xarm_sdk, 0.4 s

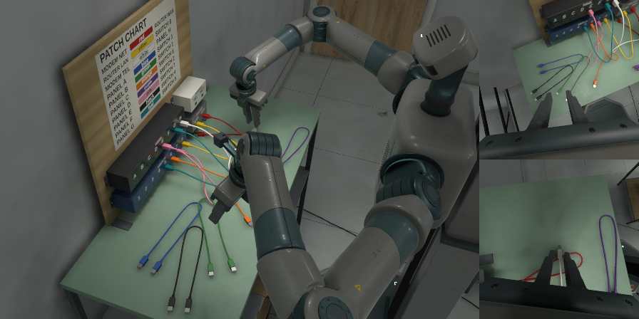R 589 -277 58, -8 -26 -96, -96 29 0, 24. L 473 336 259, 35 -10 -93, -26 -96 1, 36. Base. Camera 211 977 1054, 24 -70 -67, -94 -34 2
right.set_servo_cartesian([589.0, -276.8, 58.3, 179.9, -16.0, -107.1])
right.set_gripper_position(160)
left.set_servo_cartesian([472.9, 336.3, 258.7, 179.7, -21.6, -15.1])
left.set_gripper_position(239)
base.move(0.0, 0.0, 0.0)

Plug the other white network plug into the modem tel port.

right.set_servo_cartesian([585.5, -270.7, 28.4, 179.9, -19.1, -96.3])
left.set_servo_cartesian([473.1, 337.0, 258.4, 179.7, -21.6, -15.1])
base.move(0.1, 0.0, 0.0)
